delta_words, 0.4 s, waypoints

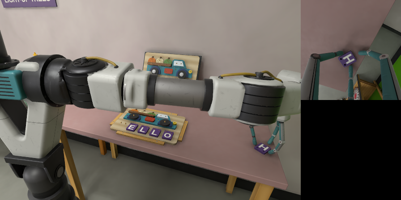R 485 531 576, 0 100 -1, 89 0 -46, 59, tips 0 -36 199, 31 18 199, -31 18 199. Base. Camera 546, -1 47 88, 100 1 0

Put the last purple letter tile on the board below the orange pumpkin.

R down 5 tipaway 0 open 1t500500500i500500500m501500500 B500500500
